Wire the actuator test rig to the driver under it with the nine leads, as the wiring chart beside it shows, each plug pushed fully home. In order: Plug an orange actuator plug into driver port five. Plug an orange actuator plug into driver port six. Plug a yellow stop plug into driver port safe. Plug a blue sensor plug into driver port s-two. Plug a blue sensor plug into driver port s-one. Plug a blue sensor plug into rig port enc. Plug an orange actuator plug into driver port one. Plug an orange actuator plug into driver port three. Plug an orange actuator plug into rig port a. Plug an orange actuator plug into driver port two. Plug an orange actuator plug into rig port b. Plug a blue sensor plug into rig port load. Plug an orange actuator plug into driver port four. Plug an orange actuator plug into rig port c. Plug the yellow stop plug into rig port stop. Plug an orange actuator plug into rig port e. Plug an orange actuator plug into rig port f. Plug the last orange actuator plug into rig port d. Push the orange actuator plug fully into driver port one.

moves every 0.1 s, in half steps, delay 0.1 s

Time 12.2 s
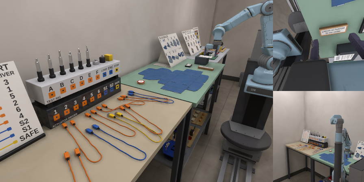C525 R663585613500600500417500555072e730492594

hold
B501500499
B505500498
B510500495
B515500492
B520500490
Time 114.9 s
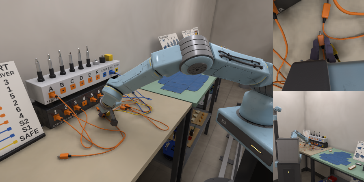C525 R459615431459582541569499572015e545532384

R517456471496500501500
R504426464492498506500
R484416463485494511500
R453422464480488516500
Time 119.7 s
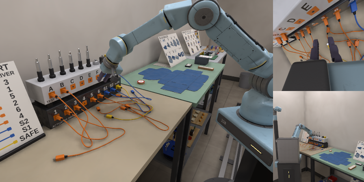C525 R461576447447583520569528567024e557500410

R585516577509516486500
R585516577509518486500
R587516578509518486500
R587516578511516486500
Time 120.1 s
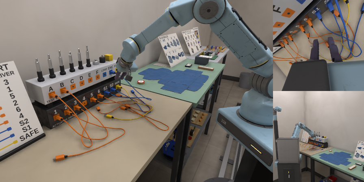C525 R477579461457585530577517561024e561495411

R580522578511516488500
R572536580509516488500
R552554578507512489500
R523572571504508493500
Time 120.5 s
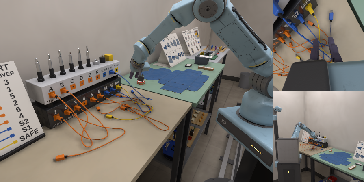C525 R497585480471586542586504550024e561495414

R501576556503506497500
R491566539
R491540521
R496518509
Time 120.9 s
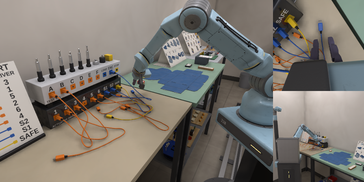C525 R499600493476586545588500547024e553505423

hold
hold
hold
hold
R494516507500504500500
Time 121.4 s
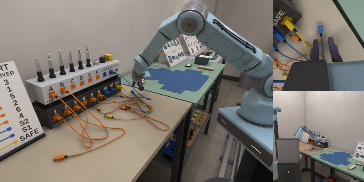C525 R498603494476586545588500547024e552507424

R487534513500508500500
R483546521500510498500
R484546523500508500500
R489542520500506500500
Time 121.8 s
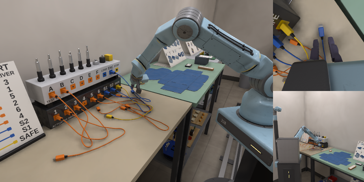C525 R496609497479586546591500542024e548514425

R492530515
R496516509
R499508506
hold
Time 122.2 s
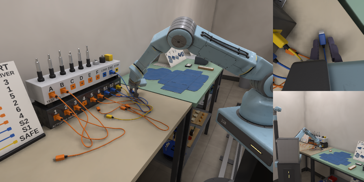C525 R494616500480586547592500540024e545521427

hold
R500500500500500500476
hold
hold
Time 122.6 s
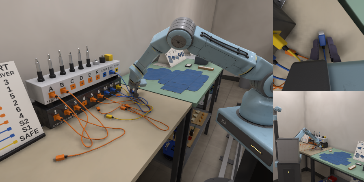C525 R494616500480586547592500540017e545521428

hold
hold
hold
R500496498
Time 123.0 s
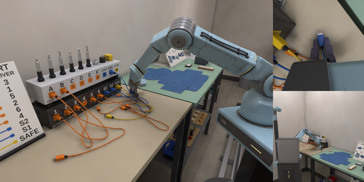C525 R494616500480586547592500540015e545521428

R505480489
R509458478
R514436466
R516420457500498500500
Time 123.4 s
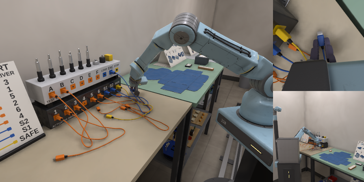C525 R495610497480586547592500540015e546517425

R513414452500496500500
R505418452500492500500
R487418448500484498500
R471426446500476498500e533460471
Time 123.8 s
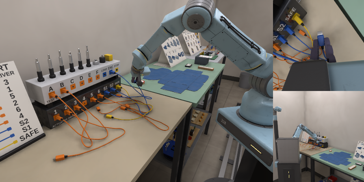C525 R497591486477586546590500544015e554503415

R456438449500470500500e526470485
R449452453500468500500
R444462460500466500500
R443468462498466500500
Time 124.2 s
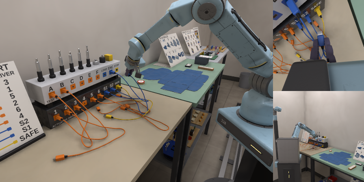C525 R488579475468586540577499563015e560496412

R443470464498466500500
R442478466500468502500
R441508482500474502500
R441538505500484500500
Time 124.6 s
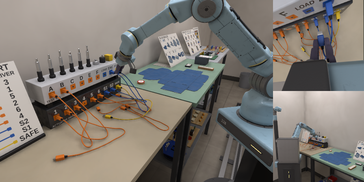C525 R477573469461586531561499579015e561495416

R448538519500492500500
R460520522
R480504514
R494502507
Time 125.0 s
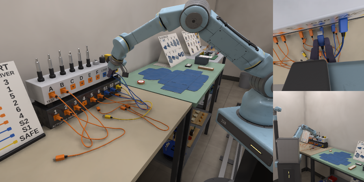C525 R465579471458586528555499584015e554504422

hold
hold
hold
R493498503498500500500
R488498507499500498500
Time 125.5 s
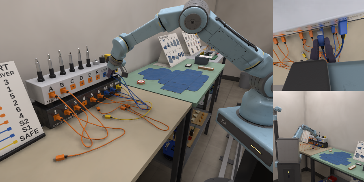C525 R465580472458586528555499584015e553505423

R486500509
R488500509
R488500509
R485500511
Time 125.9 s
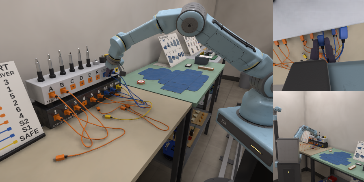C525 R462579473460587528555499584015e551508424

R483500510
R483500510
hold
hold
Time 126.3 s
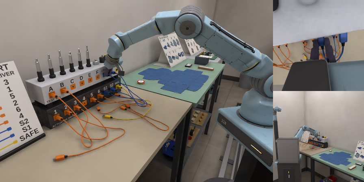C525 R461579475460588527555499583015e550510426

R496500501
R499500498
R500500498
R500500498
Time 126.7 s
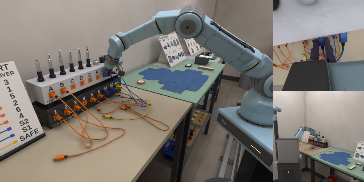C525 R461580475459587528555499584015e550510425

hold
hold
R500500498498500500510
R500500498498500500509
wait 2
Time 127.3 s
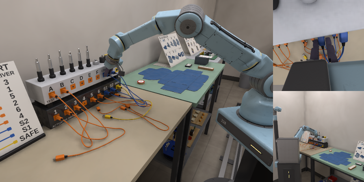C525 R461580474459587527555500584022e551509426

R503492497
R509478490
R524472477
R543478465499500498500
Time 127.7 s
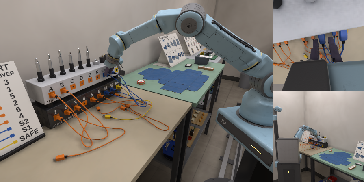C525 R461578474459587527555500584024e552508425

R560496452497502495500
R570518444497502493500
R576532440496502493500
R578534440496502493500
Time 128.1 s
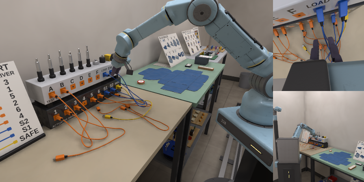C525 R474577463462589526556500583024e559497417

R575534441496502493500
R576534440496502493500
R575534441496502493500
R576534440496502493500
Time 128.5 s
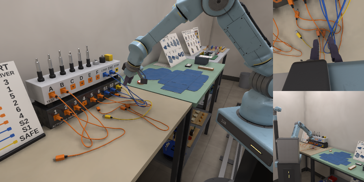C525 R490584450466591523557500582024e567489409

R573534441496502493500
R575534441496502493500
R578532440494502492500
R576534440494502490500
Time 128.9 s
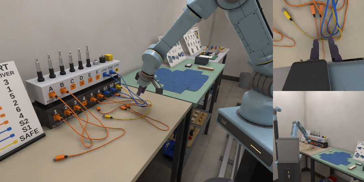C525 R507592437471593521558500581024e573485403

R573534441496502493500
R573534441496502493500
R568528448497502493500
R550522460497502495500
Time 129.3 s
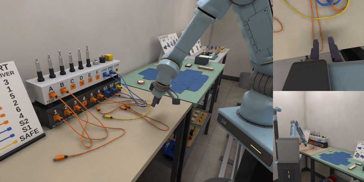C525 R522598426476595518559500581024e577483397

R530514476
R512506491499500498500
hold
R500500500
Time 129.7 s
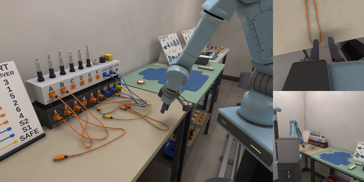C525 R531602418479596516560499580024e579482394

hold
R498508501
R493526503
R488542506
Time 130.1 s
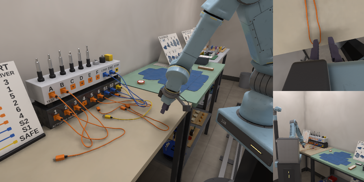C525 R531603418479596516560499580024e578483394

R486552507
R488550507
R490540506
R495526503
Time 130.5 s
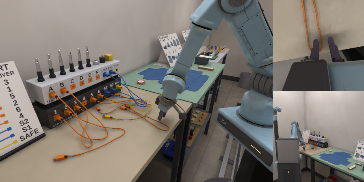C525 R529613420480597516560499580024e569490397

R498514501
hold
hold
R500500500500500500476
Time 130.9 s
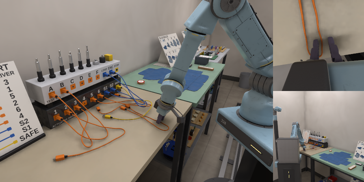C525 R528617420479596516560499580024e566492399

hold
hold
hold
hold
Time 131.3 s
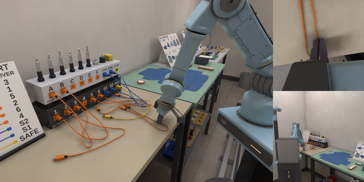C525 R528617420479596516560499580003e566492399

hold
R499500498500502500500
R490496481500508500500
R480490461500516500500
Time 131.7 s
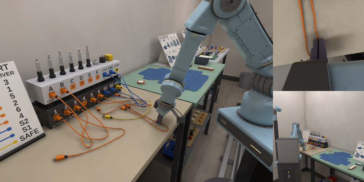C525 R527617420480596517561499579002e566492398

R474488443500520500500
R471488438500524500500
R468492433500526500500
R468496433500526500500
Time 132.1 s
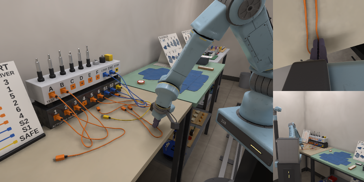C525 R522614407483597519574500568002e569495382

R470500436500524500500
R468502435500524502500
R468502433500526502500
R470500436500526500500
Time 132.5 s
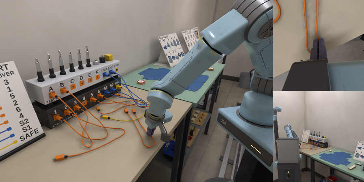C525 R515614393486596522585500552002e573504364

R470500434500524500500
R470502436500524500500
R469504437500524500500
R469504437500524500500
